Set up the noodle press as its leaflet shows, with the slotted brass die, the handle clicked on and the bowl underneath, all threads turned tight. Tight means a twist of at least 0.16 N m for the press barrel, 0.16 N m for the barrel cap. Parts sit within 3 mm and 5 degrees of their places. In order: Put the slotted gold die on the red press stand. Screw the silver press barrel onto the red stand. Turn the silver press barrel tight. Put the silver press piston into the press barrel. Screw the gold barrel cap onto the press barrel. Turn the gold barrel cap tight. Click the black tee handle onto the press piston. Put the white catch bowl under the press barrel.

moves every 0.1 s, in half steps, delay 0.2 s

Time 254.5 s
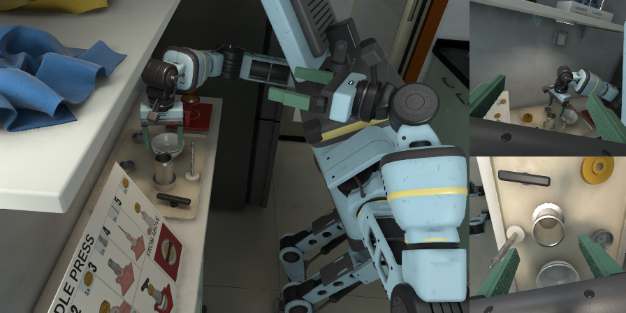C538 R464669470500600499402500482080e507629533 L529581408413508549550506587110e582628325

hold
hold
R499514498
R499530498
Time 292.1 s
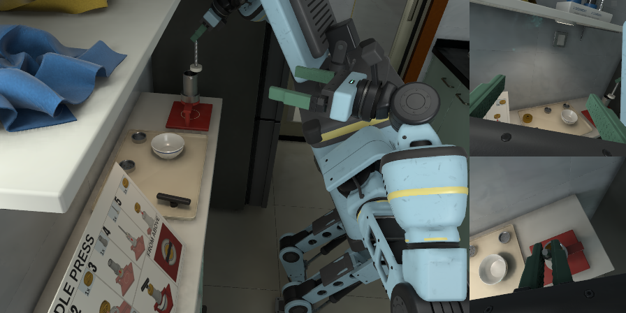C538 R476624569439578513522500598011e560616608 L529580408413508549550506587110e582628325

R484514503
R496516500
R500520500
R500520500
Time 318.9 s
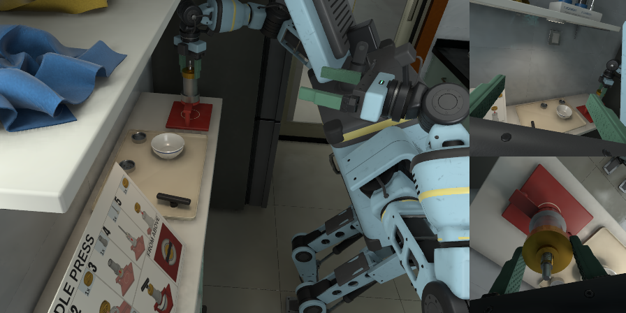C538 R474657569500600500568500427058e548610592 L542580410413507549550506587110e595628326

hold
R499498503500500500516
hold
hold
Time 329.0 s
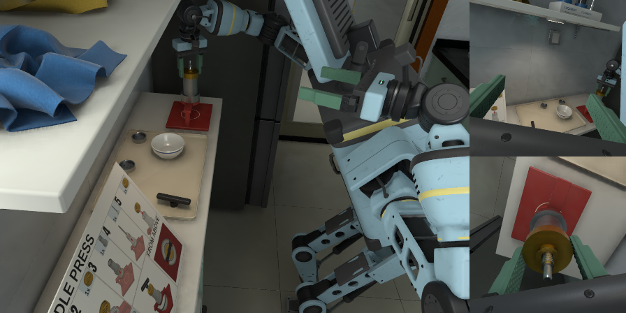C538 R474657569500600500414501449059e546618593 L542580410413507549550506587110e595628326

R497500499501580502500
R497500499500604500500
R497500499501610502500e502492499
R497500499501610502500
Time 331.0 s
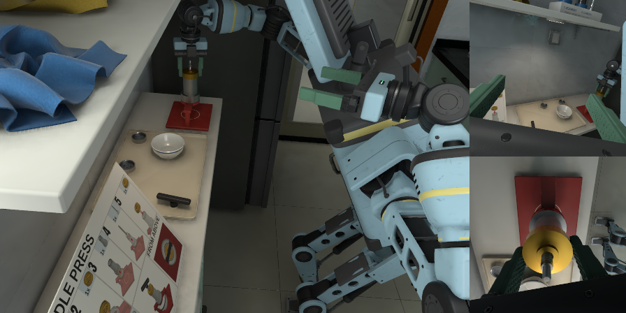C538 R475658569499600500600501502059e548613593 L542580410413507549550506587110e595628326

R496500502499540498500
R498500501499528498500
hold
hold
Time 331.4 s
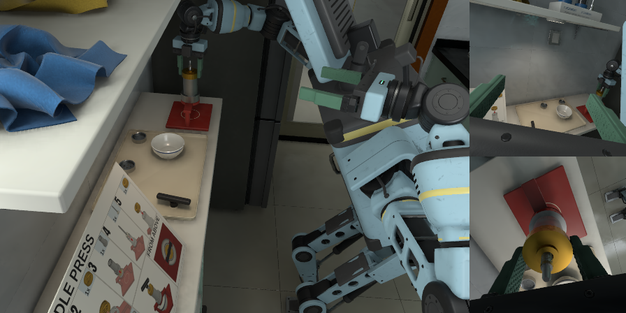C538 R475658569499600500595501470059e548612592 L542580410413507549550506587110e595628326

R500500500500500500500
hold
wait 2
R498500501500500500515
hold
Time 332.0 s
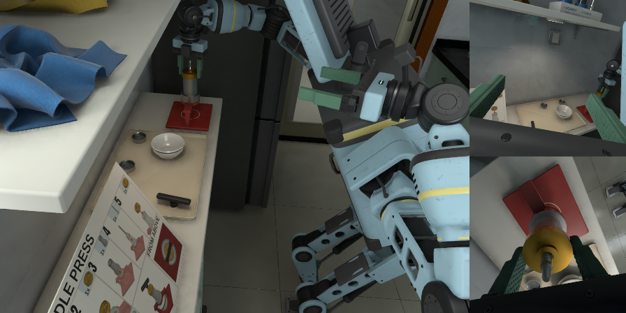C538 R475658569499600500595501468059e548612592 L542580410413508549550506587110e595628326

hold
hold
R502500499500500500521
R500490500500502500500
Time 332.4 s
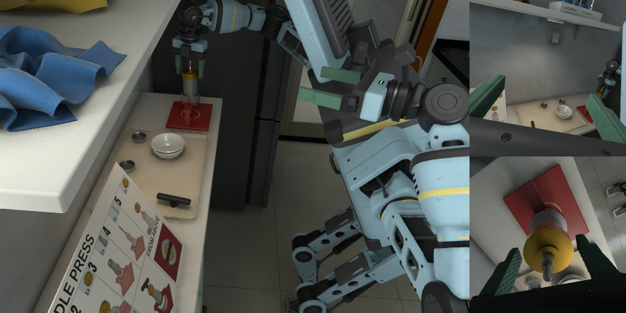C538 R474658569499600500595501468074e548612592 L542580410413508549550506587110e595628326

R498474501499502498500
R500450500
R501426497502498499500
R499442478505482502500
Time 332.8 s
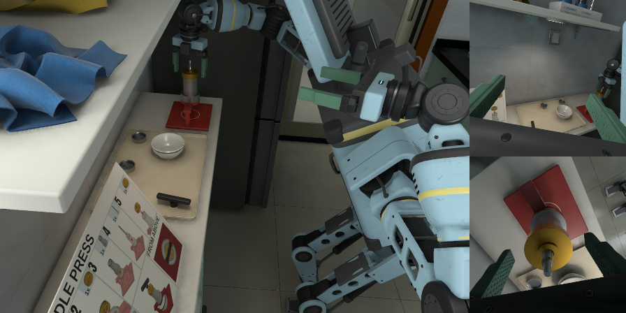C538 R474654569500600500595500468095e547610591 L542580410413508549550506587110e595628326

R498484448510456507500
R496518429514440507500
R496530425517436508500
R495532423515436509500
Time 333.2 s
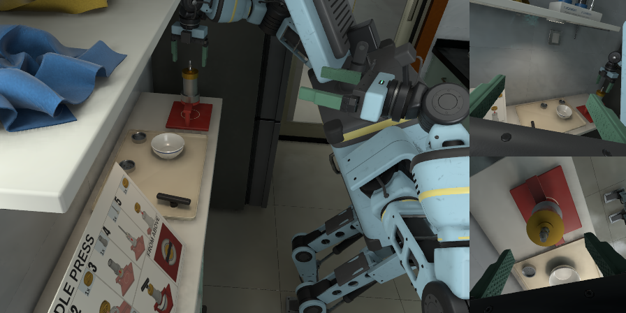C538 R474645562496600505599504489095e545607587 L542580410413508549550506587110e595628326

R497532422514436507500e485498481
R496532425514436507500e484496479
R495532423515436509500
R494532421515436509500
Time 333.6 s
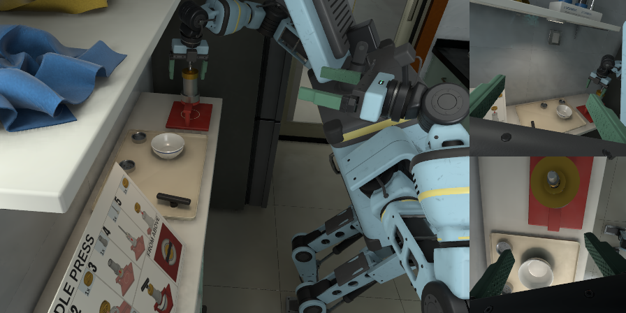C538 R473653545487598513592508538095e542607583 L542580410413508549550506587110e595628326

R494532421512436508500
R496532420510436508500
R495532418509436511515
R495532417508436512500
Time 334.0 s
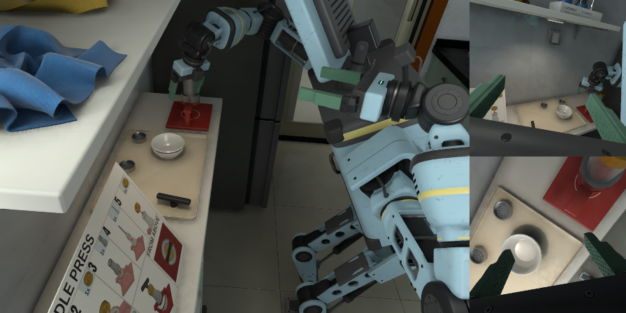C538 R472659528474596513563507577095e537609578 L542580410413508549550506587110e595628326

R495530417504436514500e484510481
R496532414502436514500
R497532413500436515500
R497532413498434514500
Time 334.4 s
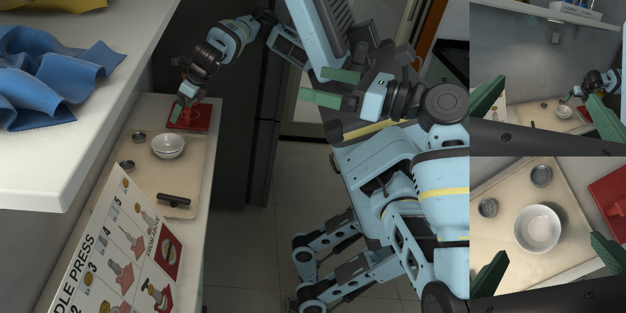C538 R472666509461592502519506598110e533612573 L542581410413508549550506587110e595628326

R497530413493436514500
R499530412491436515500e484534490
R500532414491436515500e484532485
R500530414491436515500
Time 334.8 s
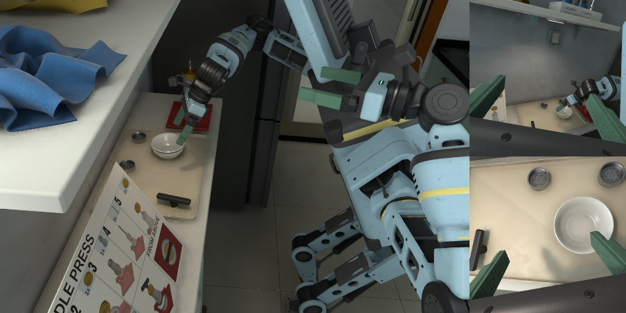C538 R471673490456587479469507595110e529619570 L542580410413508549550506587110e595628326

R502534413491436513500
R504528412489436514500
R505532416491436513500
R505530421491440513500
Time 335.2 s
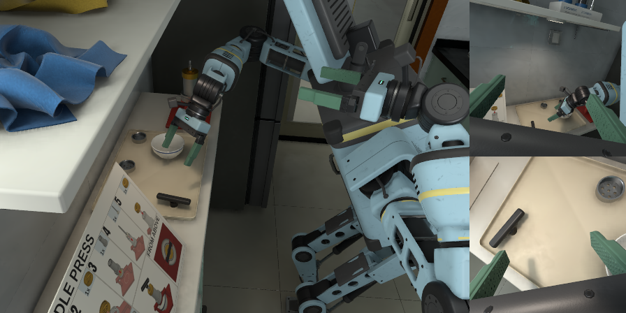C538 R472680471463580453427507569110e525628565 L542580410413507549550506587110e595628326

R505526429491446513500
R505520445493456510500
R503514463496470506500
R502508481497484503500
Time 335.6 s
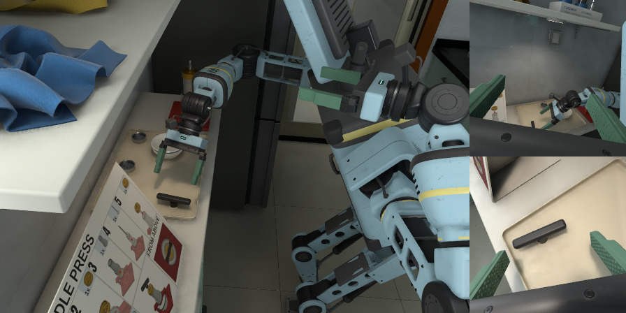C538 R474686454480574436405502532110e522640556 L542580410413508549550506587110e595628326

hold
hold
R500500500
hold
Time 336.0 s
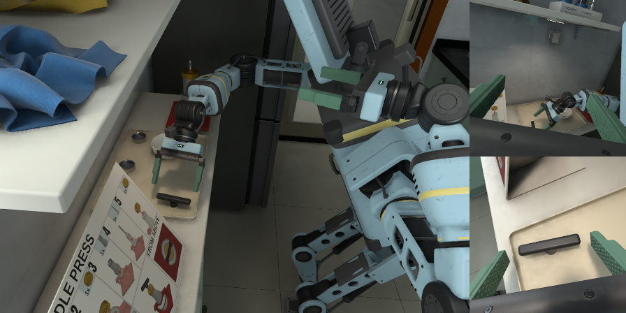C538 R474687451485573433402500522110e521643554 L542580410413508549550506587110e595628326

R501510493
R501522484
R502536479
R498542481
R497536484
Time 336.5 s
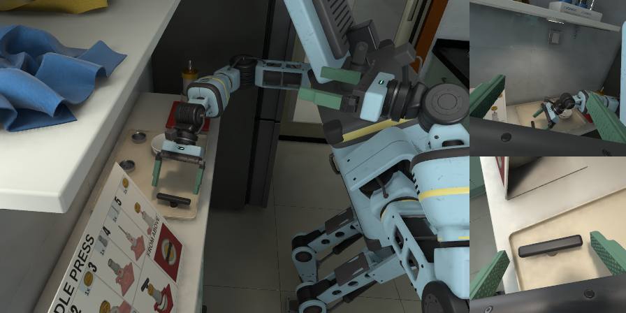C538 R474690449485573433402500522110e521645551 L542580410413508549550506587110e595628326

R498522490
R498510496
hold
hold
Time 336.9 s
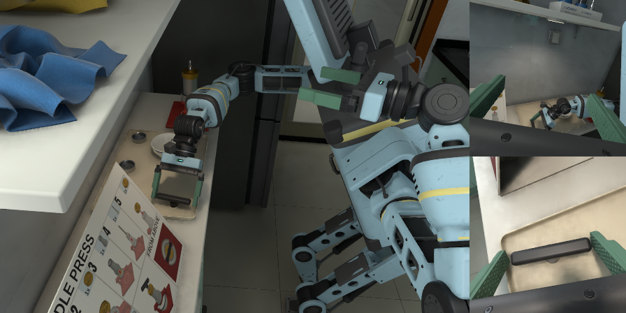C538 R474697446485573433402501522110e521648549 L542580410413508549550506587110e595628326

R500502500501500502478
hold
hold
hold
R498504501
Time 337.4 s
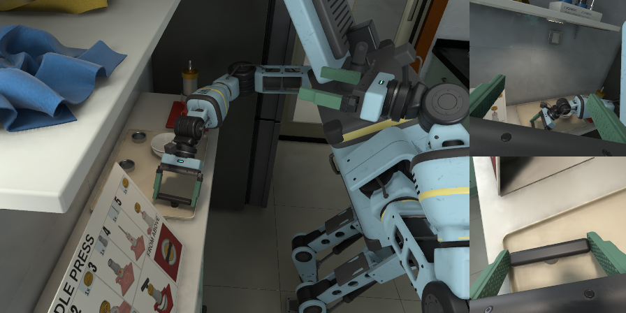C538 R474697446485572433402500522099e521648549 L542580410413507549550506587110e595628326

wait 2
R499488503500502500500
R501470511500504500500e499470512
R506452532501512502500e505452540
R512446560500520500500e515448566
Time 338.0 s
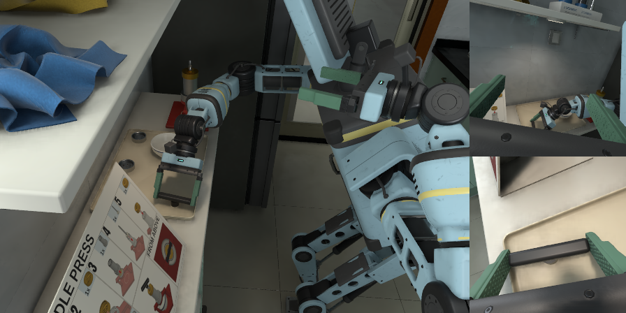C538 R474694446484572433403500523099e520645550 L542580410413508549550506587110e595628326

R519446584500526500500
R520450596500532500500
R522454600500534500500
R522452600500534500500
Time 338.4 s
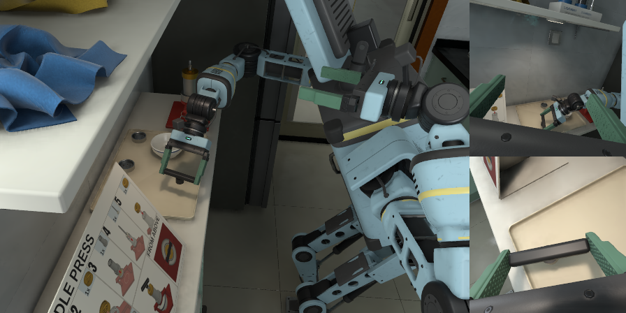C538 R477683463471572437409500541099e526634567 L542580410413508549550506586110e595628326

R520452601501534497500
R520454601501534497500e554468574
R516454603500534500500e561470571
R515452603500534500500e562478564
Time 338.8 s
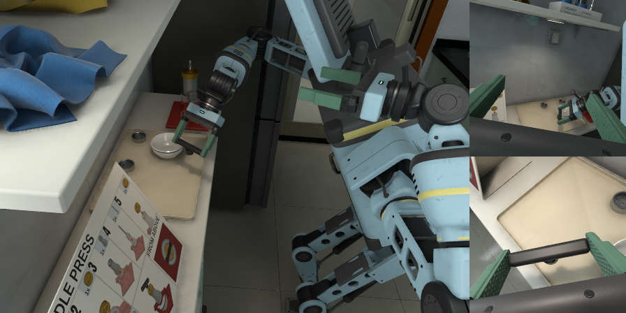C538 R482672485457572446423500563099e537626585 L542580410413508549550506586110e595628326

R511452605502534499500e566480562
R509452606502534499500
R506452608502534499500
R501452607502534499500
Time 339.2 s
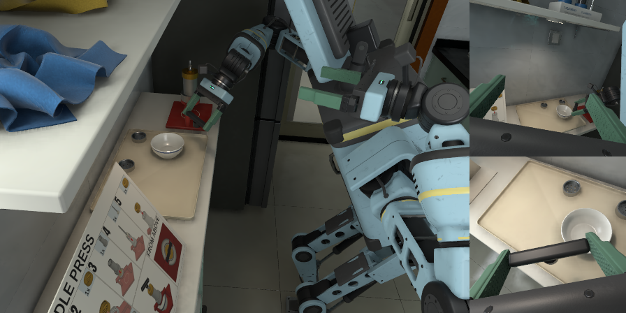C538 R485662508444572459441500581099e551622599 L542580410413507549550506586110e595628326

R498452606502534499500e561490538
R497452607500534500500
R495452608500534500500
R492452607500534500500
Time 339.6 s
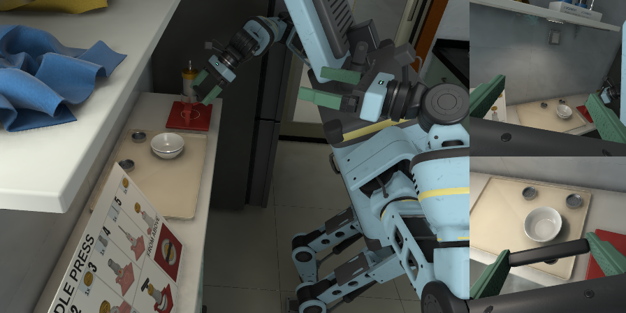C538 R484652531436572475463500593099e564621607 L542580410413507549550506586110e595628326

R492452607502534499500
R493454604501534497500e532494512
R494456597500532500500e528492509
R496462586500528500500
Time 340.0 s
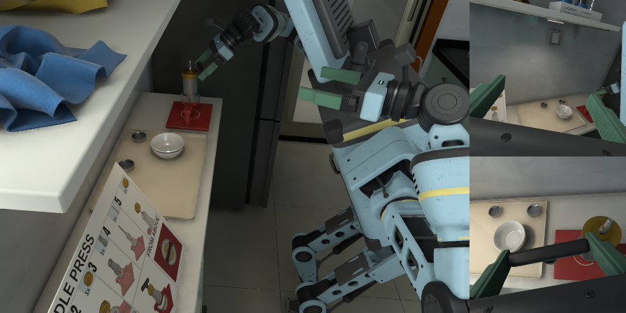C538 R483641554432573492488500599099e573622611 L542580410413507549550506587110e595628326

R495474562500520500500
R498482538502512499500
R499492518503506501500
hold
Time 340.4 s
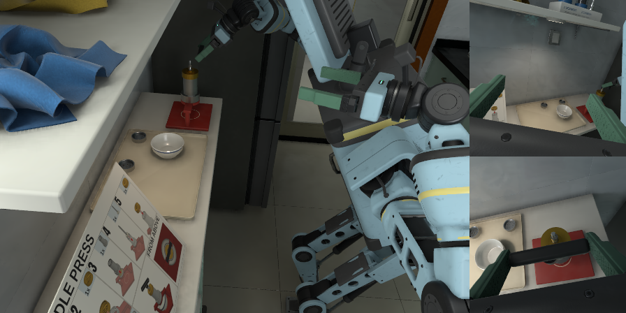C538 R482635568431573502503500600099e576621612 L542580410413508549550506587110e595628326

hold
hold
R487502500
R473504499
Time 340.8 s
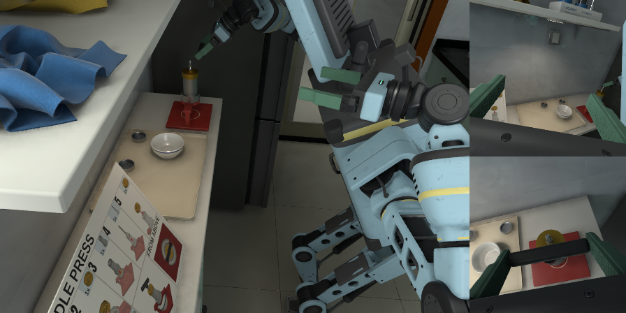C538 R482635569431572503504500600099e576621612 L542580410413508549550506587110e595628326

R462508500
R459508501
R470510501
R487512500
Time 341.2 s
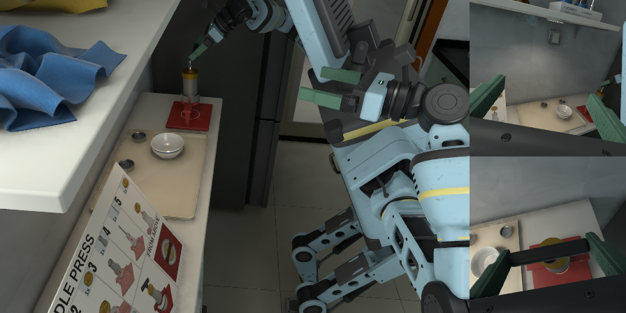C538 R474636569431573503504500600099e572620610 L542580410413508549550506587110e595628326

R497516499
R500520500
R501522502
R500520500
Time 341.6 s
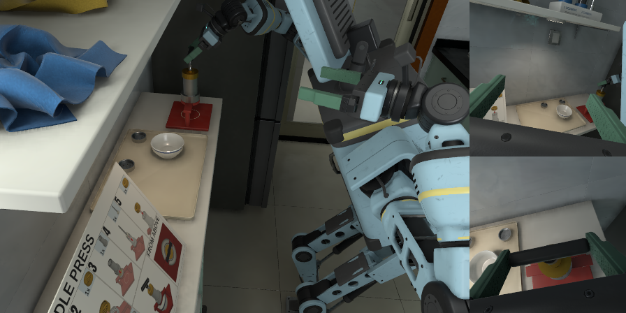C538 R473640569431572503504499600099e571621610 L542580410413508549550506587110e595628326

R500512500
hold
hold
hold
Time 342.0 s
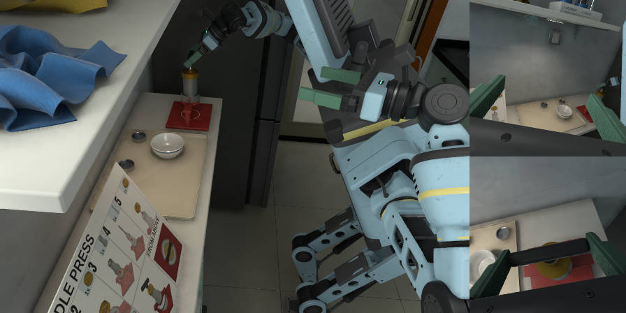C538 R473642569431572503504500600099e571623611 L542580410413508549550506587110e595628326

R500506500
R500512500
R500518500
R498524501
hold
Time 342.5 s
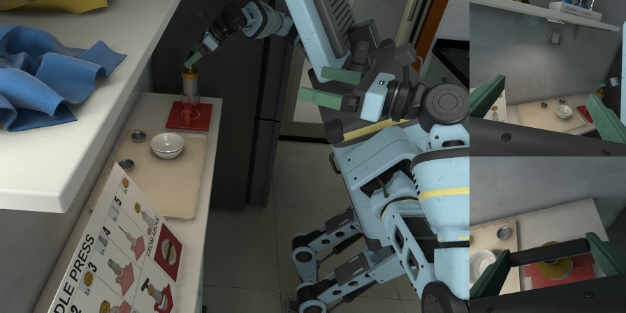C538 R473643569430572503504500600099e571623611 L542580410413507549550506587110e595628326

hold
R498514501e499494498
R498504501
R498496501
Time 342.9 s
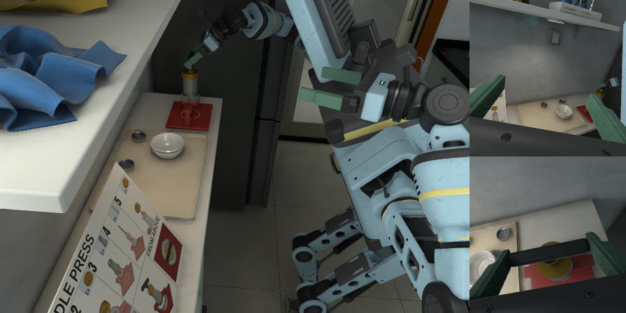C538 R473643569430571503504500600099e572623611 L542581410413507549550506587110e595628326

R499490503
R500490500
R500494500
R500498500
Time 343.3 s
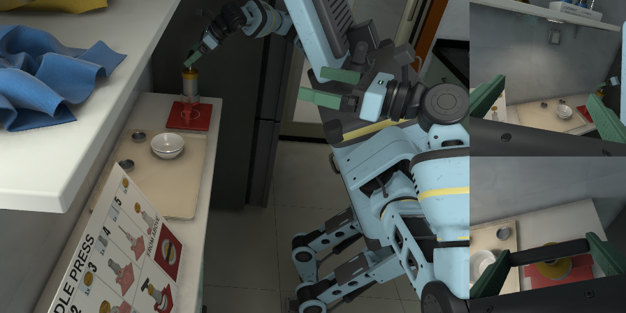C538 R473641569431572503504499600099e571622610 L542580410413508549550506587110e595628326

hold
hold
R500508500
R500516500
R500520500
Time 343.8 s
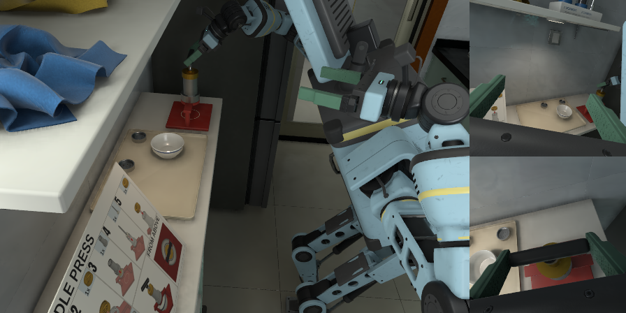C538 R473642569431572503504500600099e571622610 L542580410413507549550506587110e595628326

R500520500
R499526503
R497532503
R496532502
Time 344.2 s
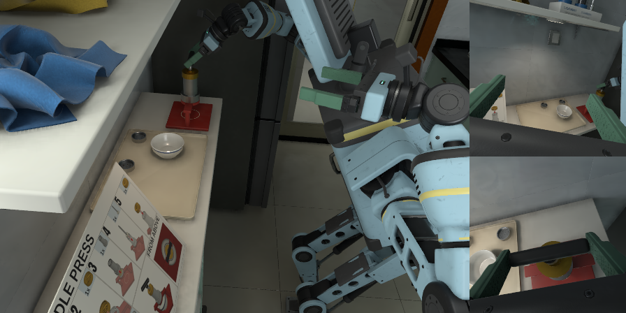C538 R473643569430571503504500600099e572623611 L543580409413507549550506587110e595628326

R498530501
R496520502
R496508502
R498498501
R499488503
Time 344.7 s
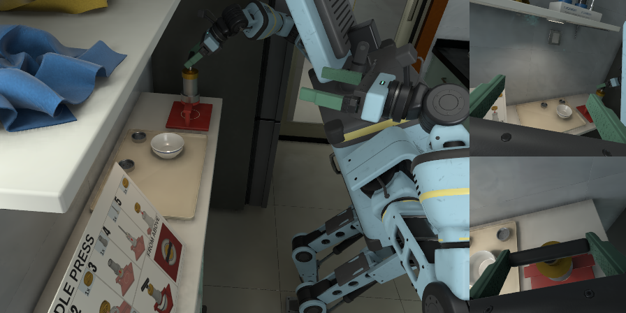C538 R473643569430571503504500600099e572623611 L542581410413507549550506587110e595628326

R501486502
hold
hold
hold
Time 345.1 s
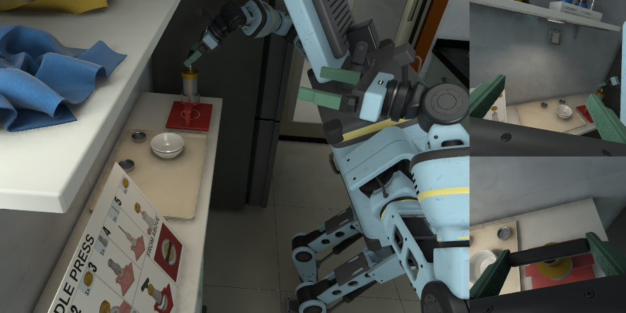C538 R473641569431572503504500600099e571622611 L542580410413507549550506587110e595628326

hold
R500504500
R500508500
R500508500
R501504502500500500511
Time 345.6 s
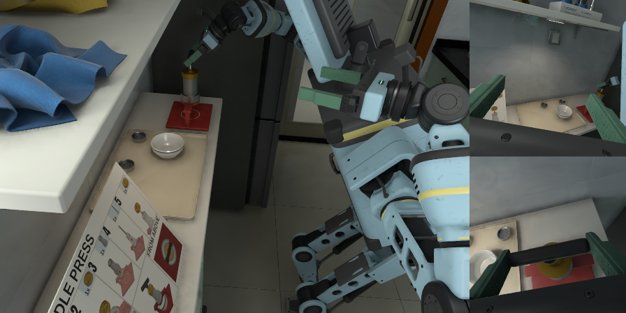C538 R473642569431572503504500600099e571622611 L542580410413507549550506587110e595628326

hold
R500500500
hold
R500498500
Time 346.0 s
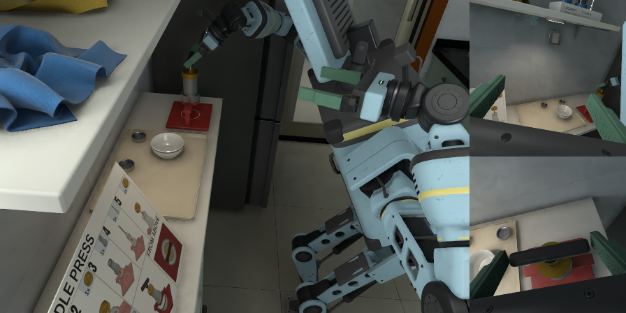C538 R473642569431572503504500600110e571623611 L542580410413507549550506587110e595628326

R506484499
R516470497
R531468481502496499500e514484502
R544478462504490500500
R543510441505484502500
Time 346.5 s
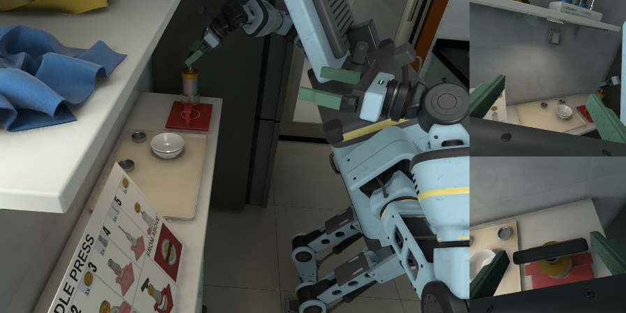C538 R475638568431572503504500600110e573621611 L542580410413508549550506587110e595628326

R534544425505478502500
R514562416507476501500
R497562411508476503500
R487562409506478504500e450498477
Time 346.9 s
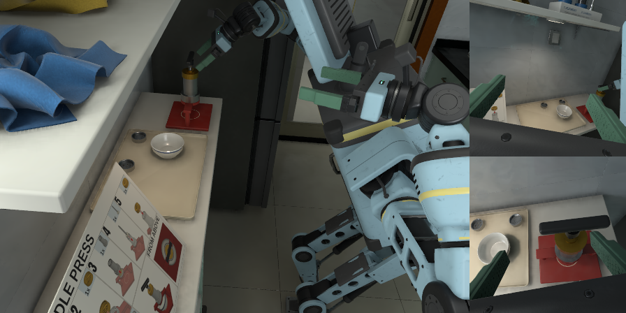C538 R483643555430571497491496599110e572622611 L542580410413507549550506587110e595628326

R481562412506478504460e445496472
R479562413506478504460
R479564413506478504460
R479562413506478504460
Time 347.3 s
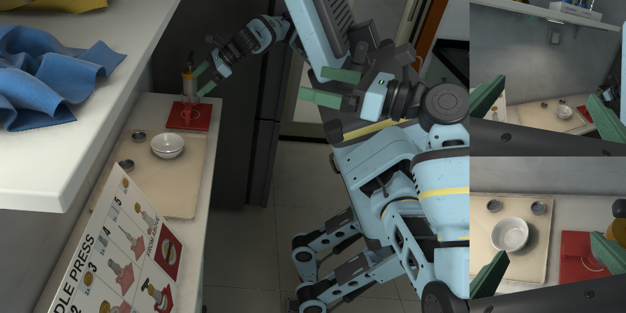C538 R481656535430570489474490596103e560622605 L542580410413508549550506587110e595628326

R479562413506478504460e435516455
R479562413506478504463e438516452
R480562414504478505500e439518449
R484558422505480502500
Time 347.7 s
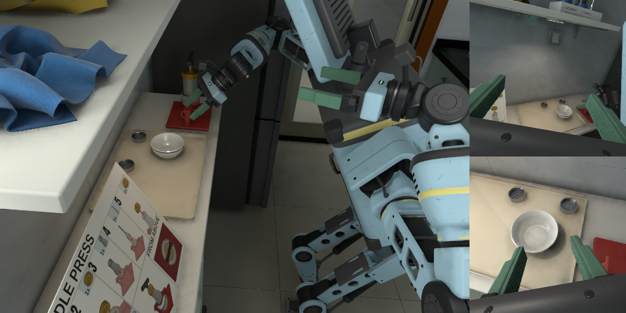C538 R476670516430569481459484590045e546625595 L542580410413507549550506587110e595628326

R484544432503482503500
R488534450503486503500
R493522470503492501500
R498510486501496502500
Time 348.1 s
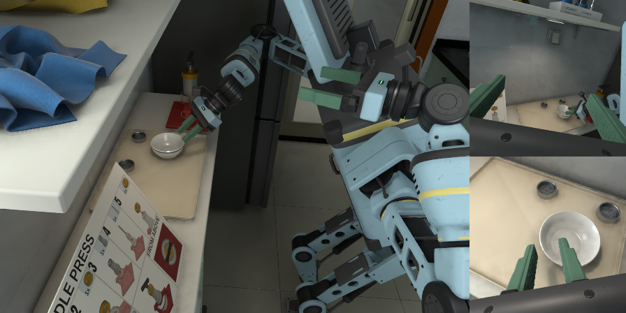C538 R473682500432569473447480583030e536630585 L542580410413508549550506587110e595628326

hold
hold
hold
R490514502
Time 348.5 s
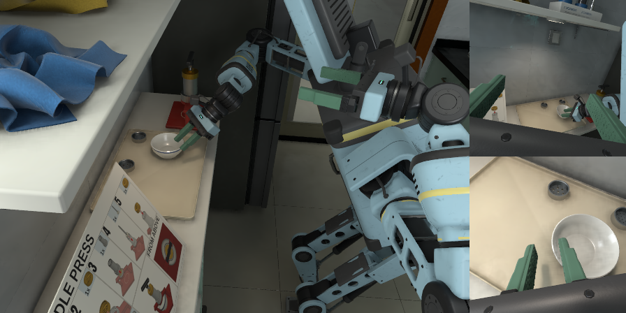C538 R472684497432568472445479581030e535631584 L542580410413508549550506587110e595628326

R482528504
R479538503e494516492
R480536500e493514490
R486528498
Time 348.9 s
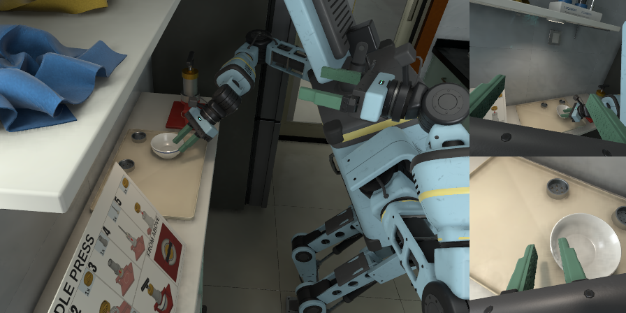C538 R470688497432568472445479581030e534634583 L542580410413508549550506587110e595628326

R493520499
hold
hold
R500500500500500500470
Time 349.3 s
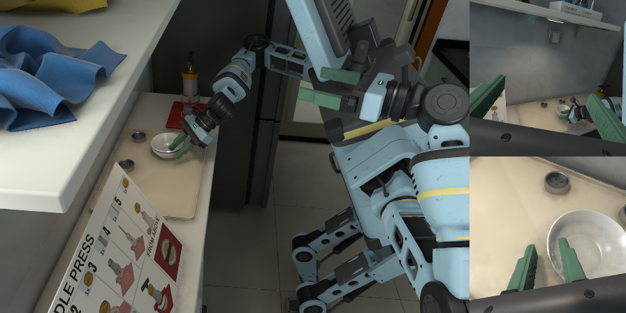C538 R467693497432568472445479581030e533636581 L542581410413508549550506587110e594628326

R500500500
hold
hold
hold
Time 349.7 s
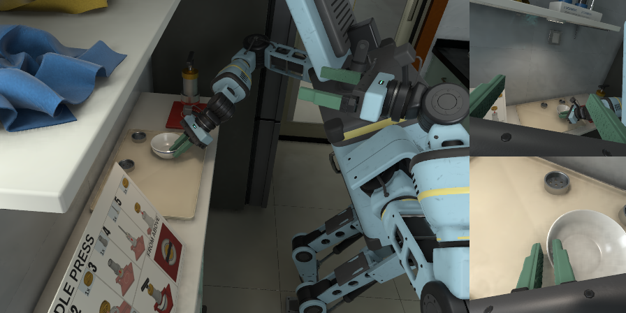C538 R467693497432568472445479581006e533636581 L542580410413508549550506587110e595628326

hold
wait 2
R503484501
R509470505500498500500
R533464518500492500500
